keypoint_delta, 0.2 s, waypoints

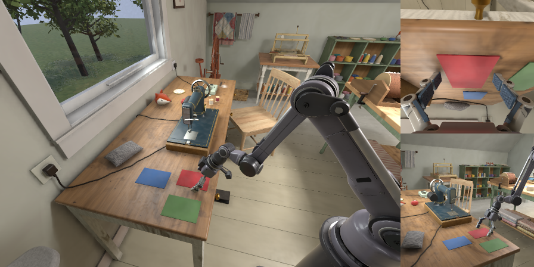R -17 635 483, -48 87 12, -23 0 -97, 106. Camera 640, 0 61 79, 100 0 0

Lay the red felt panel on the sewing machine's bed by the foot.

R500497500497500488503500512
